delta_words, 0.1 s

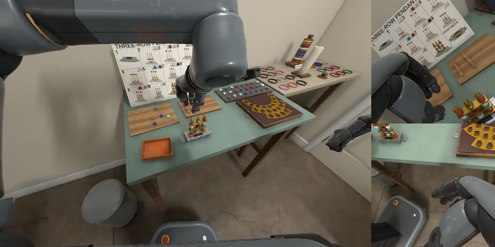R 426 254 150, -44 65 -62, -28 56 78, 96, tips 17 -13 122, 29 106 123, 6 107 125, -18 107 121. L 19 244 316, -4 99 10, 35 11 -93, 20, tips 17 -28 123, 25 -64 124, 6 -65 124, -13 -40 66. Base. Head -2 46. Camera 1268, 0 72 69, 100 0 0

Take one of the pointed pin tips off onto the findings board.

R right 0 L right 0 tipaway 0 close 8t499502501i500497501m500498501r500500501 B500500500
